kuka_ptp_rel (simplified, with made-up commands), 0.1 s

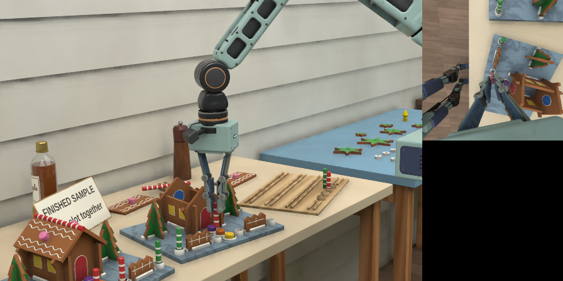R joints -24 46 17 97 -19 40 -57, 447 310 103, 0 -1 -100, 95 31 0, 10. Torso joints 450. Base. Camera -417 1389 549, 61 -76 -22, -78 -62 -3

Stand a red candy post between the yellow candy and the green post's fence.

PTP_REL {A1 -0.11, A2 0.47, A3 -0.10, A4 -0.28, A5 -0.11, A6 -0.15, A7 0.07}
GRIP(7.6)
